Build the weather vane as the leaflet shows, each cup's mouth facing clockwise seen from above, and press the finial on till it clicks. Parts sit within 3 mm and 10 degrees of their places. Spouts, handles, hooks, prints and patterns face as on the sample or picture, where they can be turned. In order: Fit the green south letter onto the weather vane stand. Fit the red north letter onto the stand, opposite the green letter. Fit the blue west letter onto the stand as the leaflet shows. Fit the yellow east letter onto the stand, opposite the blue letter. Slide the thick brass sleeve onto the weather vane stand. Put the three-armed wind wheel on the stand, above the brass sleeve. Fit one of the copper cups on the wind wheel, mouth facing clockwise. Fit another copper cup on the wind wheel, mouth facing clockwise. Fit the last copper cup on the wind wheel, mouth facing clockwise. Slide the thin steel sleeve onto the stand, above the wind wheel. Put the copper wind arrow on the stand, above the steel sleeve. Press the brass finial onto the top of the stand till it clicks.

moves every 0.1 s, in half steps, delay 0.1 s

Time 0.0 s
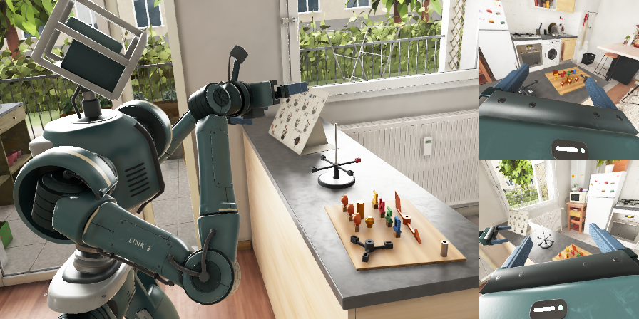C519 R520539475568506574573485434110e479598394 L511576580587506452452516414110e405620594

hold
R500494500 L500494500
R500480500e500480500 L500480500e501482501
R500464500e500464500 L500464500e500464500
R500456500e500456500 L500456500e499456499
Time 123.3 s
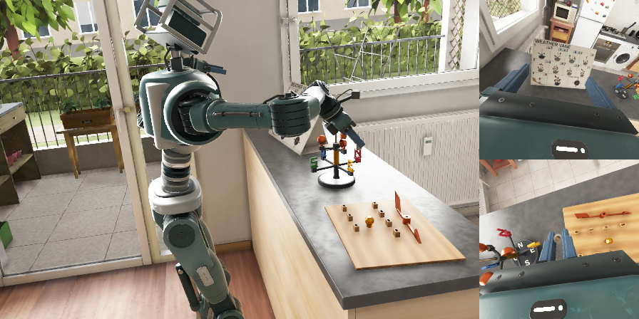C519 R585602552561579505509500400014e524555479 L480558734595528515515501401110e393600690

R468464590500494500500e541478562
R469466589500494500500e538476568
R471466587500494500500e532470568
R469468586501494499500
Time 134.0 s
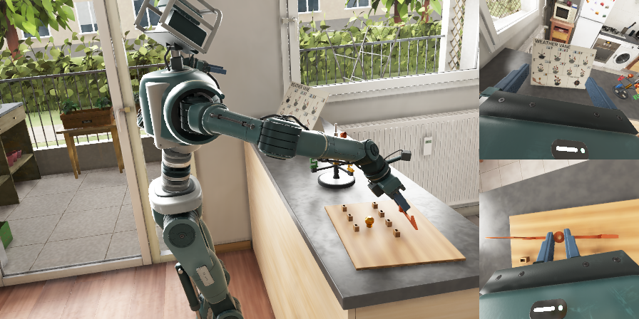C519 R606639515556582509515501401020e516565471 L480558734595528515515501401110e393600690

R470420570501490501500e501472501 Le499500501
R469426575501488501500e509470508
R469430578500488500500
R466434581500490500500
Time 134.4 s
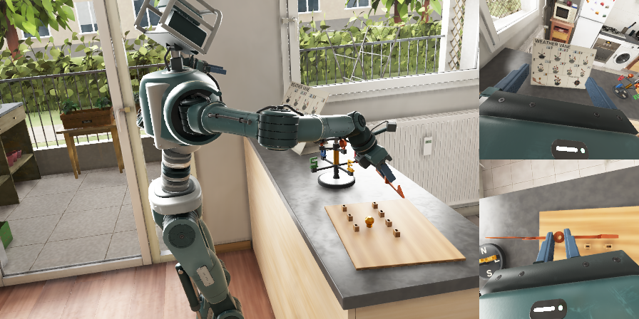C519 R599620531555582514524501403020e516560471 L480558734595528515515501401110e393600690

R465438582500490500500
R464438583500490500500
R464440583500488500500
R464442583500488500500e527470533
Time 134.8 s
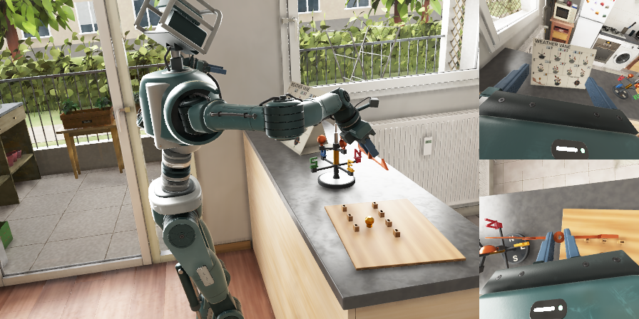C519 R592606548554582518531501405020e521555476 L480558734595528515515501401110e393600690

R464444583501490501500e528466540
R466446583500490500500e530468544
R466450583500490500500e530468550
R465454582500490500500
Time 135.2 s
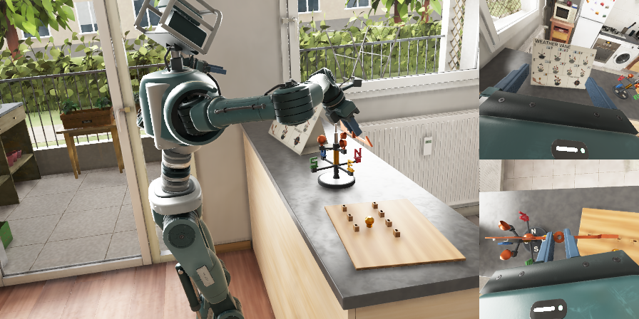C519 R584594566552582522538501408020e527549484 L480558734595528515515501401110e393600690

R464460583501490499500
R464470583501490499500
R466484581500490500500
R470496576500492500500
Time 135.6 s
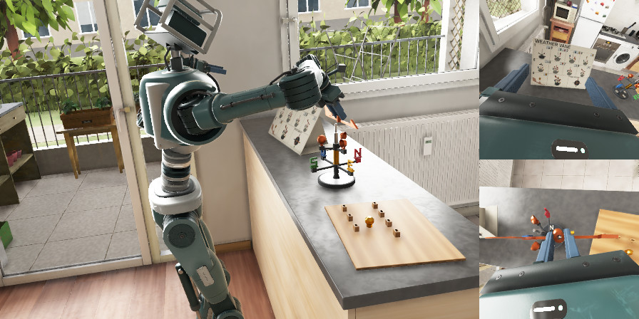C519 R577587582551582526544501410020e533543496 L480558734595528515515501401110e393600690

R484510559501494501500
R499518537
R506522517500498500500
R503518506e502500504
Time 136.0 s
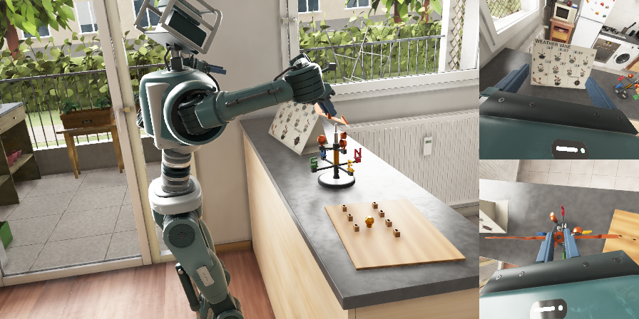C519 R572588597549583529549502413020e537543506 L480558734595528515515500401110e393600690

R500510500
hold
hold
hold
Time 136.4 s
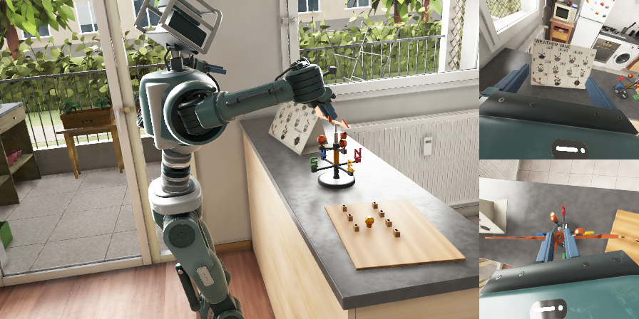C519 R573590597549582529549501413020e537543507 L480558734595528515515501401110e393600690

hold
R510502507
R522506512
R523508513
R517506511
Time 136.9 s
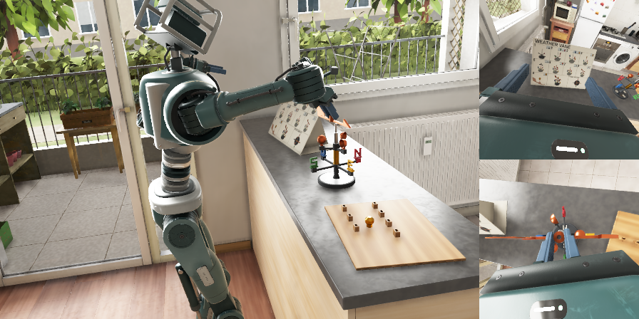C519 R575591598549583529549501413020e538543508 L480558734595528515515501401110e393600690

R509506505501500499500
R503510503
R500512500
R500512500
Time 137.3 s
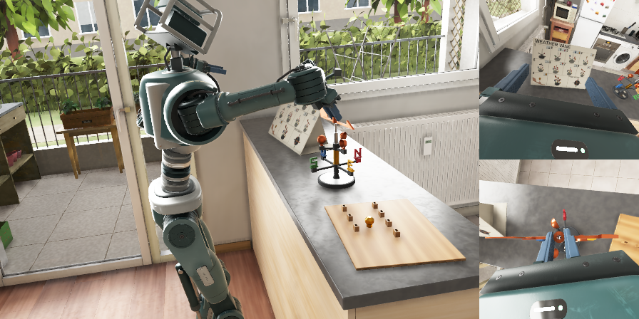C519 R578593600549582529549501413020e539545510 L480558734595528515515501401110e393600690

R500512500
R500512500
R500506500
hold
